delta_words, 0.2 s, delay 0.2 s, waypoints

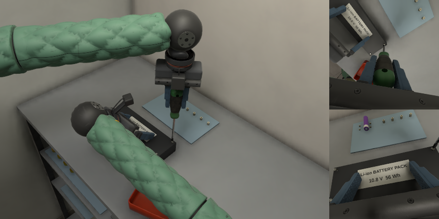R -59 642 633, 53 65 54, 72 0 -70, 100. L 48 502 588, -1 100 0, 100 1 -5, 32. Base. Camera 698, 2 67 74, 100 -4 0

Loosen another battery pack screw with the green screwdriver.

R down 5 tipaway 0 L right 2 cw 52 close 31 B500500500
